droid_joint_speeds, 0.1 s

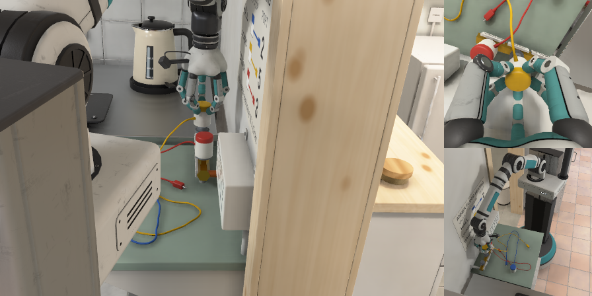R joints 1 56 71 0 53 15, 726 -15 171, 0 0 -100, 96 -29 0, 34, tips 0 -24 145, 23 -8 145, 15 20 145, -15 21 145, -24 -8 145. Torso joints 859. Base. Camera -324 -282 625, 87 18 -46, 23 -97 6

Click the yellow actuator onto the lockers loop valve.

[0.00, 0.02, -0.04, -0.04, 0.03, 0.09, 0.88, 0.000, 0.000, 0.000, 0.000, 0.000, 0.000, 0.000, 0.000, 0.000, 0.000, 0.000, 0.000, 0.000, 0.000, 0.000, 0.000, 0.000, 0.000, 0.00]
